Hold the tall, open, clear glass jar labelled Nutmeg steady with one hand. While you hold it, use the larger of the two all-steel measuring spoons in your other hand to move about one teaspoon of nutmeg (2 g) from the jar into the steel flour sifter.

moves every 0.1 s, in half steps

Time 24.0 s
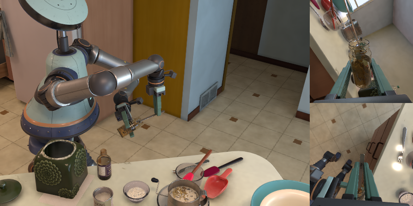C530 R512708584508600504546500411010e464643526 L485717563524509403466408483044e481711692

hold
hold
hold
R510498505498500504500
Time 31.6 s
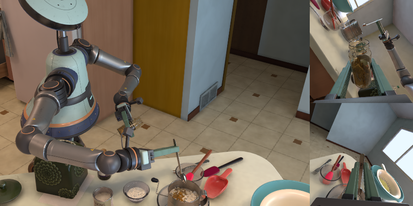C530 R526683492585517550552451430010e410677490 L485717563524509403466408483044e481711692

R517510517474494526500
R517512517474494526500
R517514517474494528500
R515514517474494528500
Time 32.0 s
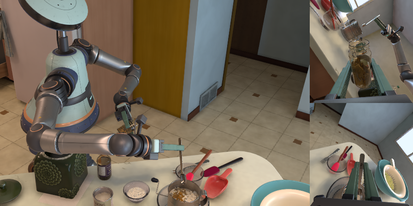C530 R530685496578540549563450440010e419675491 L485717563524509403466408483044e481711692

R513516519474494528500
R510516523474494528500
R506520532474496528500
R501522544474496528500
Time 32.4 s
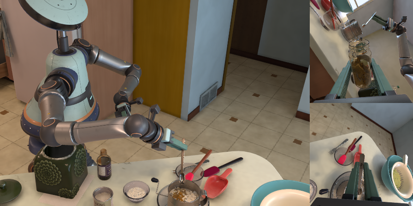C530 R532689501562567541577456454010e429670493 L485717563524509403466408483044e481711692

R496522552476496528500
R496522558476496528500
R494524562476496530500e541470521
R492524562476496530500
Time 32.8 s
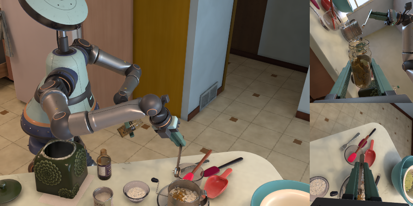C530 R532693512547583530586465462010e437665497 L485717563524509403466408483044e481711692

R492522560476498528500
R494524562476500530500
R494524564478502531500
R494524562478506531500
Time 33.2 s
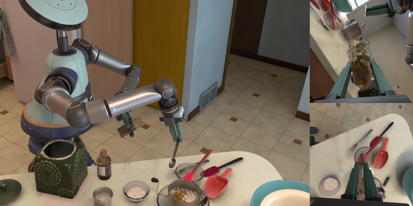C530 R530699527524596513593481468010e449660504 L485717563524509403466408483044e481711692

R496526560480510529500
R500528556482516527500
R502530554484522525500
R503528548487526521500
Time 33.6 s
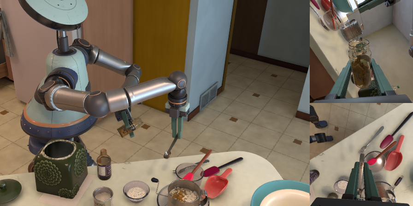C530 R530705539503600498591496458010e462656516 L485717563524509403466408483044e481711692

R503528542489530515500
R508528535491534511500
R510526529493536510500
R510524525493536508500
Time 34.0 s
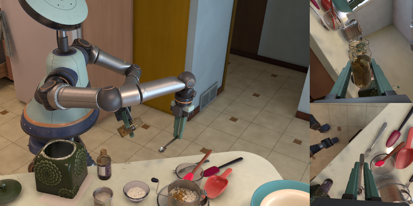C530 R532711547491599492578501438010e471658527 L485717563524509403466408483044e481711692

R510524523496538506500
R511524521496538504500
R511522519496536502500e516508529
R509524519496536502500e516506529
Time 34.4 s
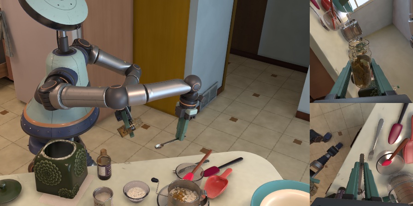C530 R534716552485599491557501418010e475660534 L485717563524509403466408483044e481711692

R511532519496536502500
R511544519496536504500
R507564515498526504500
R505580510498516502500
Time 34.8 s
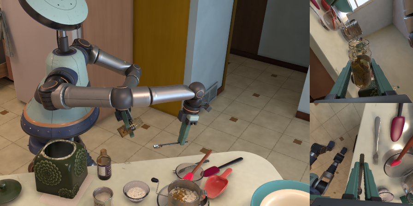C530 R536726555480598493535500406010e479665540 L485717563524509403466408483044e481711692

R504582504500508500500
R502576500
R500558498500500498500
R500538500
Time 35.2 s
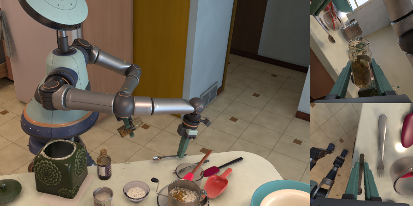C530 R536742556480598493532500405010e480673541 L485717563524509403466408483044e481711692

R500524502
R500518500
R500510500
hold
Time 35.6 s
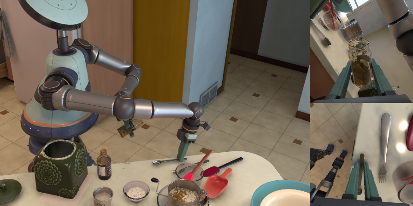C530 R536746556481598493532500405010e480675541 L485717563524509403466408483044e481711692

R500500500
hold
hold
hold
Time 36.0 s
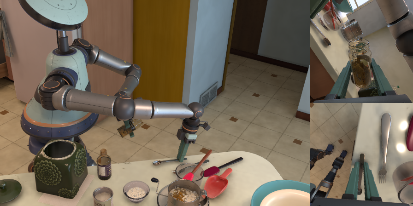C530 R536746556481598493532500405010e480675541 L485717563524509403466408483044e481711692

hold
hold
hold
hold
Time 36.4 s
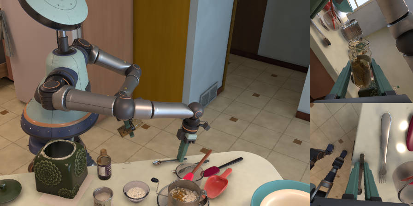C530 R536746556481598493532500405010e480675541 L485717563524509403466408483044e481711692

hold
R500500500500500500516
hold
hold
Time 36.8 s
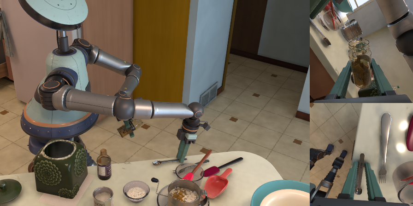C530 R536746556481598493532500405023e480675541 L485717563524509403466408483044e481711692

hold
hold
hold
R500500500500500498500
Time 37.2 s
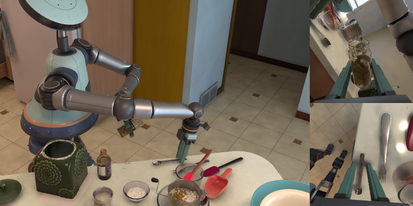C530 R536746556481598493532500405026e480675541 L485717563524509403466408483044e481711692

R498498500503500490500
R496496498507500480500
R494496496510500473500
R494496498512500469500
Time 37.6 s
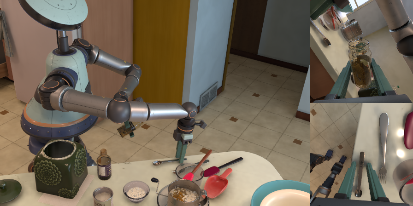C530 R536746555494600497532499405026e475672530 L485717563524509403466408483044e481711692

R494498500512500467500
R494498500512500465500
R492500499512500465500
R492500497512500467500
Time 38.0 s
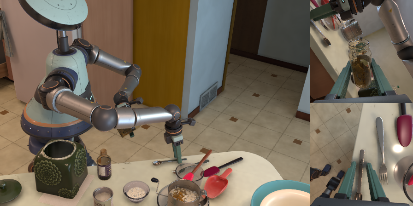C530 R535745555520598506532499405026e464671514 L485717563524509403466408483044e481711692

R494502498512500469500
R496504500510500473500e457504461
R496506502507500478500
R498502502505498488500
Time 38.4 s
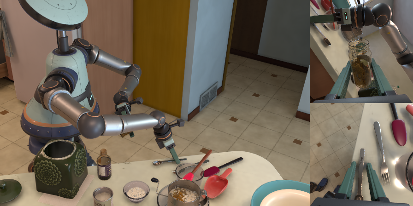C530 R534746555540591513531499405026e455672506 L485717563524509403466408483044e481711692

hold
R500500500500500500500
hold
R498500500500500500474
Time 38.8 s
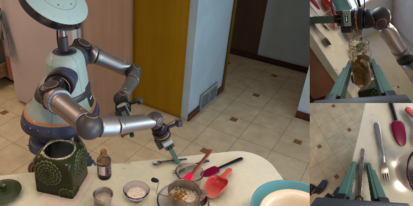C530 R533746555542590513532500405026e454673505 L485717563524509403466408483044e481711692

hold
hold
hold
hold
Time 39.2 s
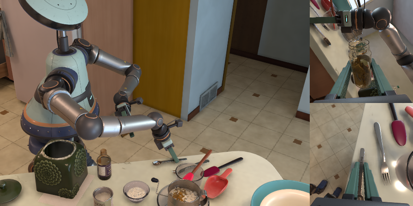C530 R533746555542590514532500405010e454673505 L485717563524509403466408483044e481711692

hold
hold
hold
L502502498502500496500
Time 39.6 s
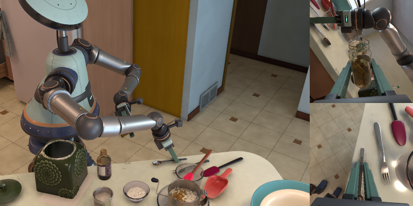C530 R533746555542590514532500405010e454673505 L485717563524509403466408483044e481711692

L509504493503502490500
R502494500 L513506487505504482500
R504480500 L517510481508506474500
R516474505 L519510479510508473500
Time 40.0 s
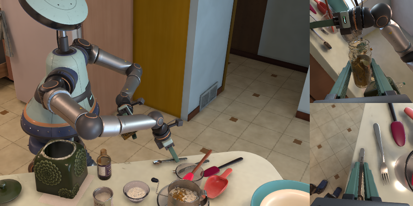C530 R534744555542590514532500405010e454672505 L488719561522510403454413480044e483708689

R535480510 L521510479510506471500
R555492516 L521512479510506471500
R565498518 L521512479510506473500
R569498519 L523510480510506473500
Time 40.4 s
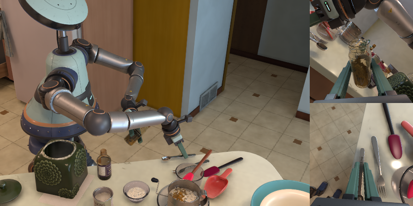C530 R544742558541590514532500405010e462672511 L492721556520513403436427477044e485703685

R567500519 L519510479510506473500
R569500519 L521510479510506471500
R571500519500502498500 L521512479510506471500
R569498519 L521512481510508471500
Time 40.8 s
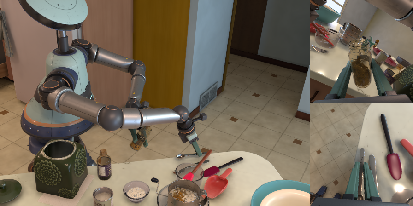C530 R559742562541590514531500405010e472675523 L497724551518516403420444476044e487700679

R567500519 L521512481510506471500
R555504516 L521510479510506473500
R538510509 L521510479510506473500
R520514503 L521510479510506471500
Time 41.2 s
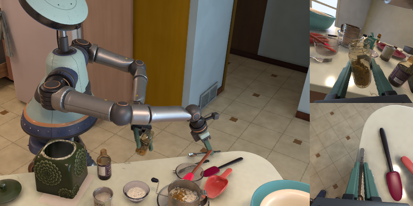C530 R571743565541590514531500405010e479678536 L502726547517519403409465477044e487697674

R506518500 L521512479510506471500
R502516498 L523512480510506471500
L521512479510506473500
L522514473510506475500
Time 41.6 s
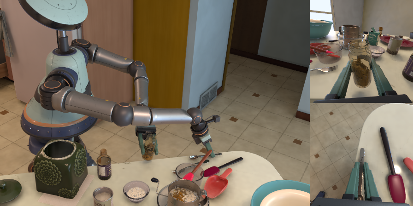C530 R572746565542590513531500405010e479680538 L507729542517522404403487480044e487695668

L523518459508506476500
L520520449505504482500
L516520449
L509518459
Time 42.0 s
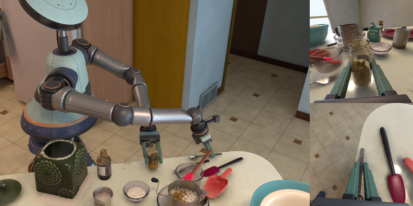C530 R572746565542590513531500405010e479680538 L511733532516524404401501483044e482701656

L504518476
L503516490
R500500502 L502514498
L498512500
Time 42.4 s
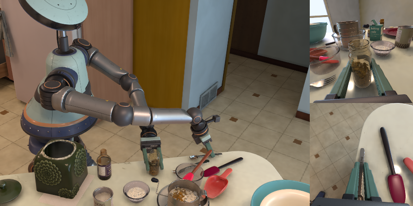C530 R572746565542590513531500405010e479680538 L511737529517524404401500483044e478706652

hold
hold
hold
R500500500500500500516 L500500500500500500528
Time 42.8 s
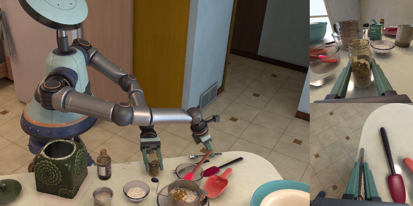C530 R572746565542590513531500405010e479680538 L511737529517524404401500483044e478707652

hold
hold
hold
hold
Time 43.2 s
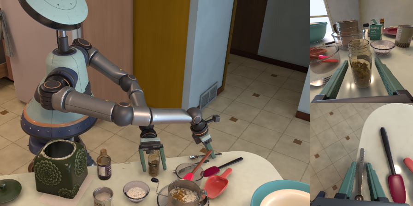C530 R572746565542590513531500405026e479680538 L511737529517524404401500483069e478707652

hold
hold
hold
R500498500 L500500502
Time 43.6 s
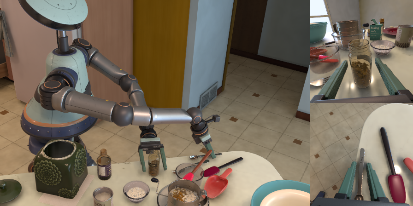C530 R572746565542590513531500405026e479680538 L511737529517524404401500483072e478707652

R500482500 L497496516
R498464500 L494490536
R496448500 L492486554
R490438499500500500540 L490484561500500500508
